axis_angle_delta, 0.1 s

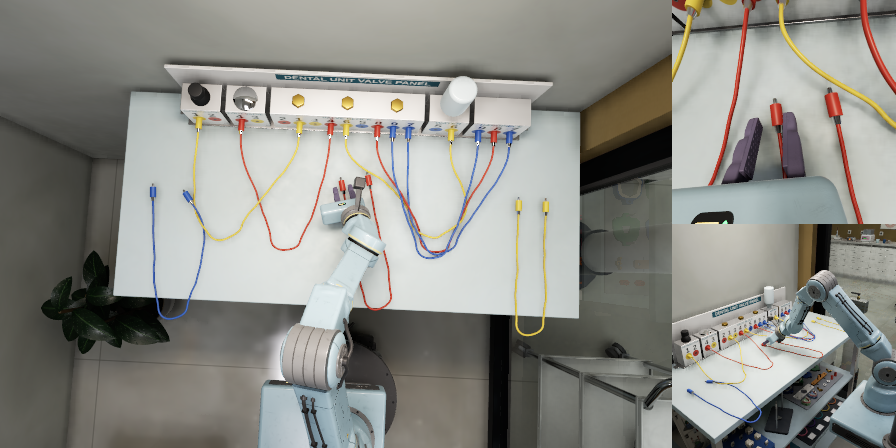R 687 17 34, 74 20 -64, 24 -97 -1, 25. Base. Camera 494 35 1264, 9 1 -100, 5 -100 0

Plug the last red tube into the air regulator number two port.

position: 0.8 0.2 -1.6; rotation: 0.08 -0.25 0.96 0.2
base: 0.0 0.0 0.0
